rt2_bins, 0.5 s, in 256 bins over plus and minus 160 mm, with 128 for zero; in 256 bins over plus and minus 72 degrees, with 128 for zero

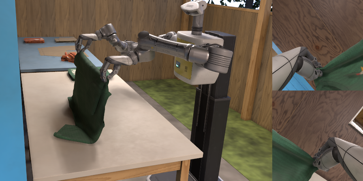R 698 -308 331, 49 0 -87, 87 1 49, 0, tips 17 40 135, 25 52 135, 3 51 134, -11 50 131. L 692 300 331, 49 1 -87, -87 -1 -49, 0, tips 17 -39 135, 25 -54 136, 4 -52 135, -11 -51 131. Base. Camera 1047 1655 749, -34 -89 -32, -94 34 5

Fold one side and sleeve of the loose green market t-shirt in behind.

0 65 127 68 128 132 128 255 128 128 128 128 128 128 128 128 128 128 128 128 65 128 68 128 132 128 255 128 128 128 128 128 128 128 128 128 128 128 128 128 128 128
